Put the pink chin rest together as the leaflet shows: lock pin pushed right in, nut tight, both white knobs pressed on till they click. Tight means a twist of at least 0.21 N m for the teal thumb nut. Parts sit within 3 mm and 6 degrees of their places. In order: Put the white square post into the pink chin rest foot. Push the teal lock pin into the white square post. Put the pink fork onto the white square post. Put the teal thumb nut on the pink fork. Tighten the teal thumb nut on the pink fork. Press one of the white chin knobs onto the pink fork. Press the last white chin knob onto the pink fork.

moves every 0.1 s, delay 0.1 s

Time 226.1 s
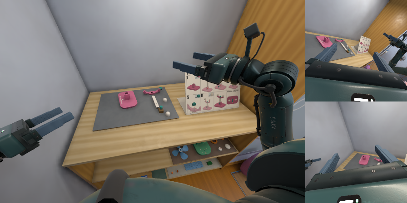C541 R530531343428508569570502572110e601591283 L438558311559507581577463448110e428611222 E485541

hold
B500500498
B501500492
B503500483
B505500473
B506500464
B507499456
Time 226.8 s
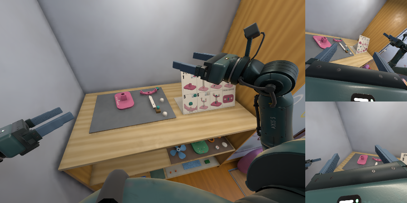C541 R530531343428508569570502572110e601591283 L438558311559507581577463448110e428611223 E485541

B508499449
B510499442
B511500435
B511499429
B512499425
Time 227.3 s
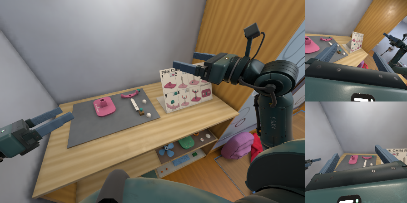C541 R530531343428508569570502572110e601591283 L438558311559507581577463448110e428611222 E485541

B513499421
B513499418
B514498415
B514498415
B514499414
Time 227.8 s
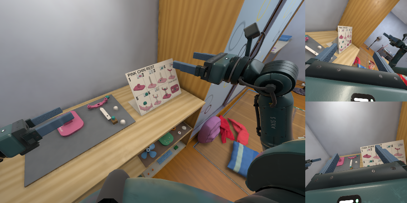C541 R530531343428508569570502572110e601591283 L438558311559507581577463447110e428611223 E485541

B513499415
B513499417
B513499419
B513499423
B512499428
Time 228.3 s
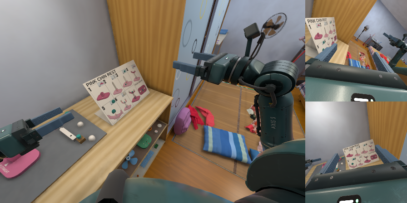C541 R530531343428508569570502572110e601591283 L438558311559507581577463447110e428611222 E485541

B511499433
B510499439
B509499446
B508500453
B506500461
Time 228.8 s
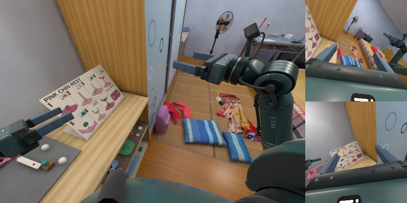C541 R530531343428508569570502572110e601591283 L438558311559507581577463447110e428611222 E485541

B505500469
B503500478
B502500487
hold
hold
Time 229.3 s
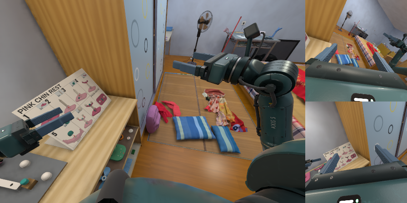C541 R530531343428508569570502572110e601591283 L438558311559507581577463448110e428611223 E485541

hold
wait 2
E511499
E533498
E564496
E597495
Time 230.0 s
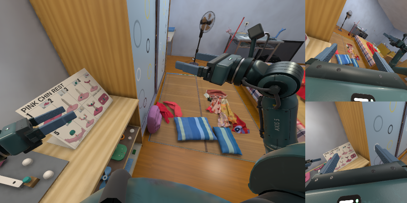C541 R534531342431508572572502569110e603591279 L441558313562507578575463445110e428611225 E487541

E625493
E647491
E660490
E663490
E656491
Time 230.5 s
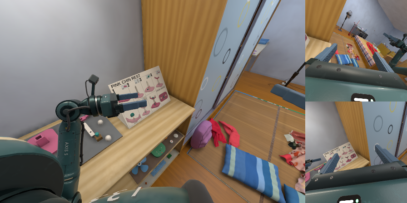C539 R594531302487508599599502513110e613592210 L503559334596507527527463411110e440612271 E523539

E639492
E615494
E583495
E549497
hold
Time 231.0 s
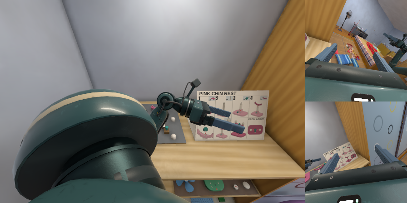C536 R619532225554508584584502445110e574592143 L571560309590507458463463415110e482613302 E564537

hold
hold
hold
hold
hold
L506512496497502510460
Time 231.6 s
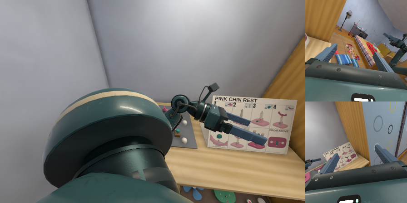C536 R619532215561508579579502439110e567593138 L577560303587507451456463418110e488613303 E568536

L511526492494503521460
L513540494492502533460
L510548500492500541460e514489530
L503554514492496545460e513486532
L496554528493491545468e509484532
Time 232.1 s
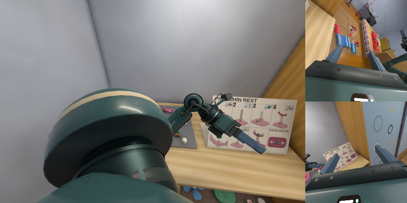C536 R619532215561508579579502439110e567593138 L582575301576537446475440424078e492609313 E568536

L489549541495488542500e497478542
L484543550496486539500e486468552
L480536556497485534500e479461553
L479531558498485530500e482463542
L478525559498485526500e486464534
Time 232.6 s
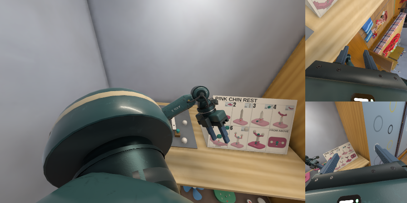C536 R619532215561508579579502439110e567593138 L574600326541579454543439434046e489596335 E568536

L476522559498484524500e488464530
L475518560499483522500e491466526
L473516560499483522500e495466523
L472513560499483521500e500470518
L471511559498482520500e504472515
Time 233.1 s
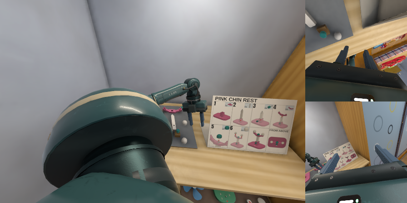C536 R619532215561508579579502439110e567593138 L561611357518590459582464455046e483578350 E568536

L469509558498482519500e508478511
L468507556499482518500e512480510
L470505549499483516500e515482508
L473503542499485514500
L480502530499489510500
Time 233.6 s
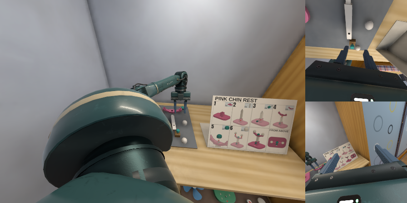C536 R619532215561508579579502439110e567593138 L547614383503591459598489483046e488566356 E568536

L488502519500493507500
L494501509
L499500503501499501500
L500500500
L501500500500500500500
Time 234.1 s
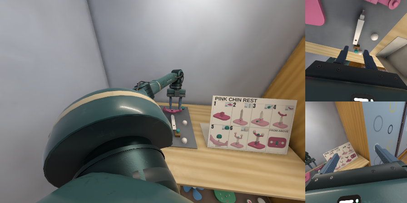C536 R619533215561508579579502439110e567593138 L540615392498591458600500496046e494563357 E568536

hold
hold
L500501499
R500505500e501505500 L500505499e499505500
R500512500e501513500 L500512500e500513500
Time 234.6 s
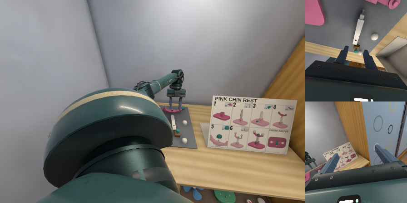C536 R619533215561508579579502439110e567593138 L540615392498591458600500496046e494563357 E568536

R500521500e499520500 L500520500e501520500
R500526500e496525500 L500526500e501523500
R500528500e495526500 L500528500e501524499
R500524500e498524500 L500525500e501523500
R500521500e500522500 L500522500e500522500
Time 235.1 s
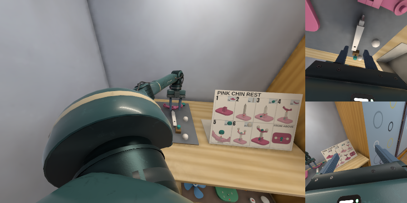C536 R619534215561508579579502439110e565593138 L540616392498591458600500496046e494562357 E568536

R500520500e501521500 L500520500e500521500
R500517500e504518500 L500517500e500519501
R500510500e507512499 L500510500e499514501
hold
hold
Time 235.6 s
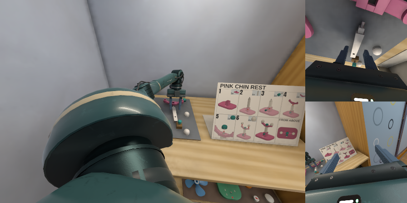C536 R619533215561507579579502439110e567593138 L540615392498591458600500496046e494563357 E568536

hold
hold
L499511497
L498519494500499500500
L498520494
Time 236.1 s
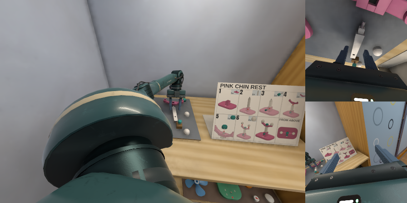C536 R619532215561508579579502439110e567593138 L540616392498591458600500496046e493563357 E568536

L499514497500500500460
L500508498500500500460
L501504499500500500460
hold
hold
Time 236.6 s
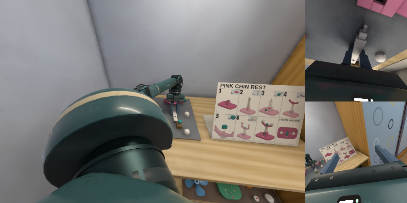C536 R619532215561508579579502439110e567593138 L540622390498591458600500496022e492566356 E568536

L499488501
L496476501499502497500
L491468503495510486500
L485468504492519473500
L484473505494523463500
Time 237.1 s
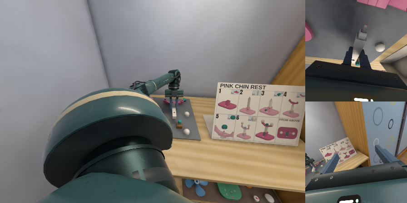C536 R619532215561508579579502439110e567593138 L537613391506588454598487487021e488563357 E568536

L486478505499523457500
L489484505504519460500
L490487506509514465500
L492489505511511468500e466495493
L493490505513509473500e472503491
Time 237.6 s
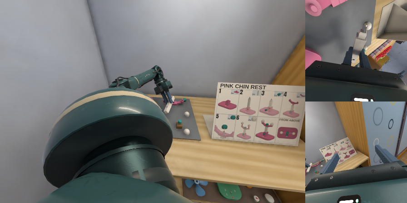C536 R619532215561508579579502439110e567593138 L531603394545574450559433454021e470558357 E568536

L493493505514507478500
L493493505515505480500
L493492505517504479500
L491491507524504475500
L489489510532504473500
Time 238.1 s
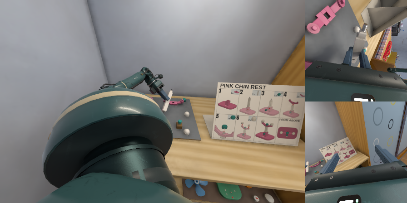C536 R619532215561508579579502439110e567593138 L528598396569563463523433429021e457563351 E568536

L486487512540503474500
L484485513544501477500
L474481515539499484500
L463476517531498490500
L454473519518499495500
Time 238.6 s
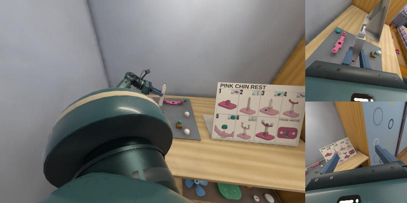C536 R619532215561508579579502439110e567593138 L517590403589545499504490401021e447580334 E568536

L450474519
L451480518
L456490515
L471502510
L485510506
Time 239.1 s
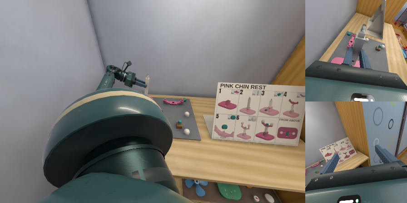C536 R619532215561507579579502439110e567593138 L493581412591542505505500400021e443575335 E568536

L495510502
L499504500500500500500
hold
L501500500
hold
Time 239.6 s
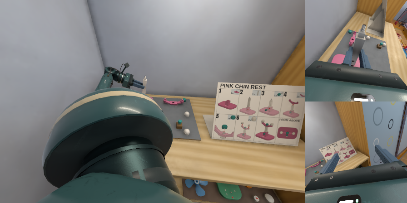C536 R619532215561508579579502439110e567593138 L490584413591542505505500400021e443574336 E568536

hold
hold
L499502500500500497500
L498504500501499493500
L497505500501499491500
L498504501500500492500
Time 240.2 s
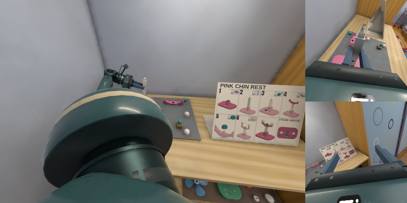C536 R619532215561508579579502439110e567592138 L490585413592538505505501400021e444575336 E568536

L499504501
L499505500500500499500
L500506500
L500508500
L500511500
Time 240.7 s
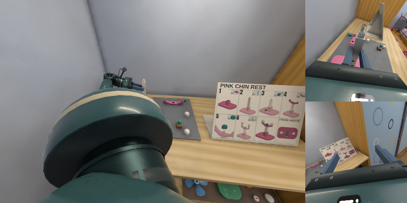C536 R619532215561508579579502439110e567593138 L490588413595531505505500400021e445577335 E568536

L500515500
L500517500
L500517500
L500517500
L500516500
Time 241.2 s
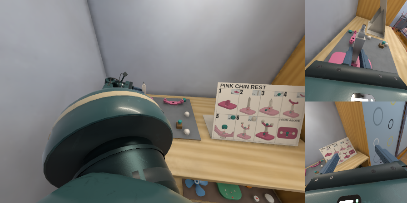C536 R619532215561508579579502439110e567593138 L490596413595531505505500400021e446579335 E568536

L500513500
L500510500
L500506500
L500503500
hold
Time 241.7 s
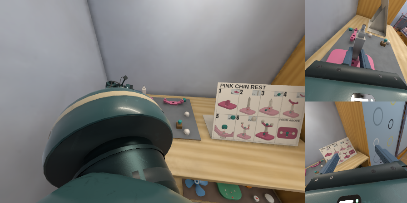C536 R619532215561507579579502439110e567593138 L490601413595531505505501400021e448580336 E568536

hold
L500502500500500500518
L500501500
L500500500
hold
hold
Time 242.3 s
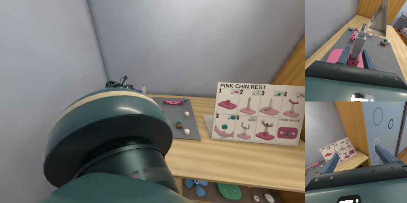C536 R619532215561508579579502439110e567593138 L490601413595531505505500400039e448580336 E568536

hold
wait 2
L488496499
L477491495
L481487481500500501500e485507480
L492486465500500503500
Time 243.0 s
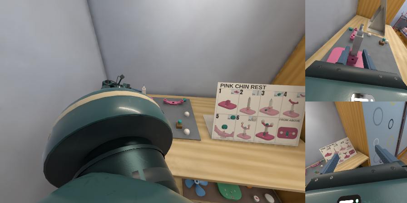C536 R619532215561508579579502439110e567592138 L484598411595531505505500400039e446578335 E568536

L506489455500499505500
L518492452499498507500
L528495451499498509505
L535495449499498511500
L539497450498498511500e493508466
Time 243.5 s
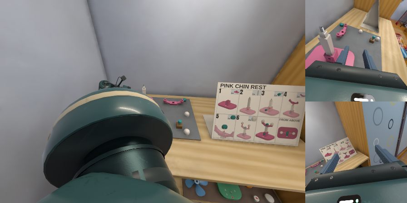C536 R619532215561508579579502439110e567592138 L491594388590543508509501400044e436588313 E568536

L544498453498498511500e495505475
L548501459498498511500e497501488
L553503465498498511500e498498502
L556506474498498511500e504496519
L558509484499498510500
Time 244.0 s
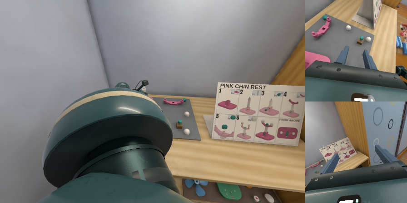C536 R619532215561508579579502439110e567593138 L512594368579560510513500401044e433589303 E568536

L556513492499499508500
L548518497499499505500
L536520500
L522518501
L512512502
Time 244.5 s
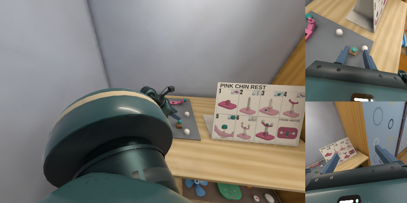C536 R619532215561508579579502439110e567593138 L539602363571570511515500401044e440589318 E568536

L505506501
hold
L500500500
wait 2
L502509501
L504517502
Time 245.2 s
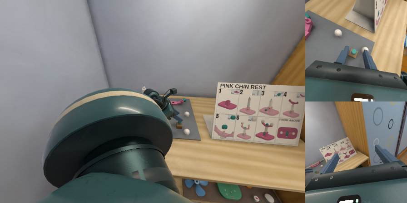C536 R619532215561508579579502439110e567593138 L541604364571569511515500401044e442590319 E568536

L505520502
L504516502
L503513501
L502509501500500500460
L501506500500500501460
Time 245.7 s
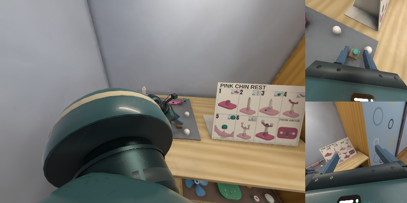C536 R619532215561508579579502439110e567593138 L543613365571569511515500401044e443592318 E568536

L500503500500500500460
hold
L500500500500500500500
hold
hold
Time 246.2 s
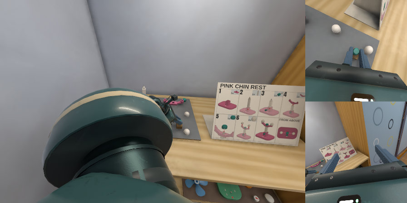C536 R619532215561508579579502439110e567593138 L544614365571570511515500401018e444592317 E568536

hold
hold
L500490500
L499480500
L498474501
L495472503499499500500
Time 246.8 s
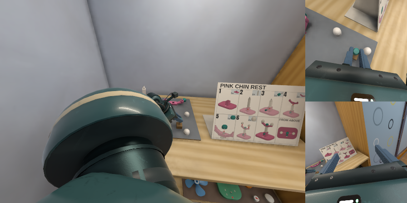C536 R619532215561508579579502439110e567593138 L543609365571570511515500401018e443591319 E568536

L483469510494494499500
L470468518488486498500
L461473523480476495500
L457480526473467493500
L456488527469463492500
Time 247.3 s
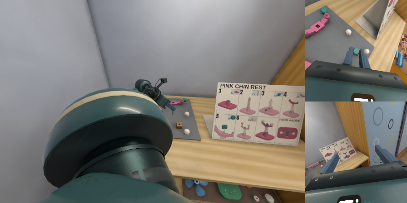C536 R619532215561507579579502439110e567593138 L530594372571569514539478410018e441588320 E568536

L456492527467462491500
L457496527468462489500
L457499527468462489500
L457502527468462488500
L457505526468463487500
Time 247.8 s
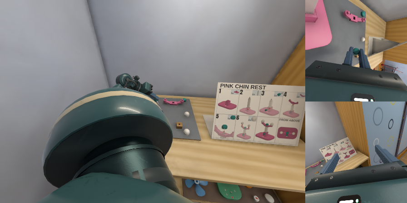C536 R619532215561508579579502439110e567593138 L507591386571566523570432478018e440591314 E568536

L457509526469463486500
L458512526469463486500
L458516526469463485500
L459518525470464484500
L458523526471466484500e506503504
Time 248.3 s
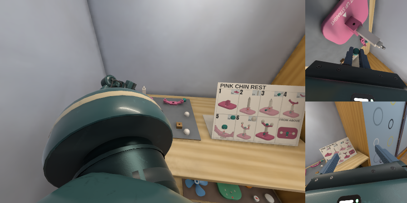C536 R619532215561508579579502439110e567593138 L485597400570564533537428559018e440592313 E568536

L458527527474470485500
L466530525483479490500
L478529522491489495500
L494522515497496499500
L505515508
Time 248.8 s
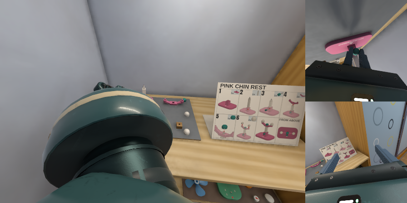C536 R619532215561508579579502439110e567593138 L469611412568562539496450587018e443592317 E568536

L506507503
hold
L501500500
hold
hold
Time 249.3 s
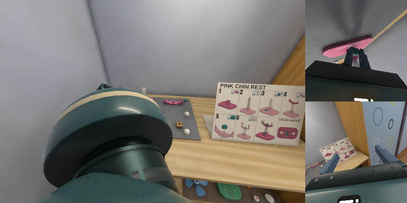C536 R619532215561508579579502439110e567593138 L471613413567563539496450586018e444592318 E568536

hold
L504500499
L508499498500499499500
L510499499
L509499500
L508500500
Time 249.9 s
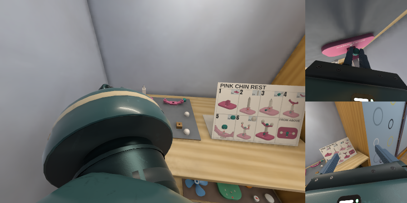C536 R619532215561508579579502439110e567593138 L474613413568562540495450586018e445593317 E568536

L507500500
L505500500
hold
hold
hold
L506500500
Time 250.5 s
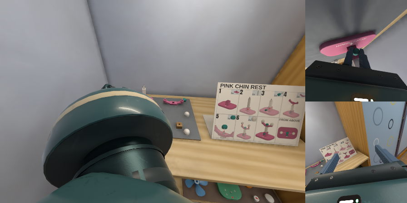C536 R619532215561508579579502439110e567593138 L476613413568562540495450586018e446594317 E568536

L512500501
L515500501
L515500501
L513500500
L510500500e506504501
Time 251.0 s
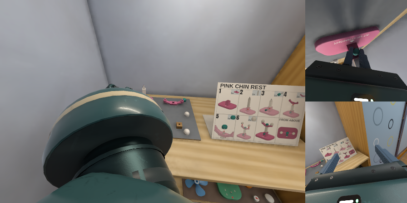C536 R619532215561508579579502439110e567593138 L482613413568562540495450586018e447595318 E568536

L506499500
hold
hold
hold
L502500500500500499518
L500500500500500500500
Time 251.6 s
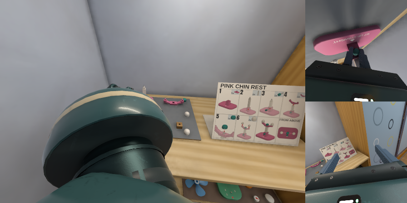C536 R619532215561507579579502439110e567592138 L484613413567563540495450587018e449596318 E568536

hold
L500500500
hold
hold
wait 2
L491491494
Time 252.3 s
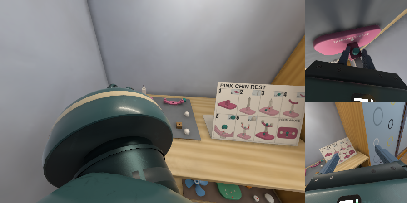C536 R619532215561508579579502439110e567592138 L483613413567563540495450587036e448595318 E568536

L484481486501501501500
L489472472504506504500
L503469461508513507500
L519472456516525513500
L530478458523535518518
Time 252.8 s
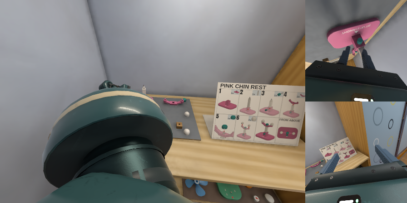C536 R619532215561508579579502439110e567592138 L480603403567564538505445583036e443595311 E568536

L537484465527541520500e492494499
L540488472527544519500e495492509
L544492483527545518500
L546496495527544516500
L545500507527545514500
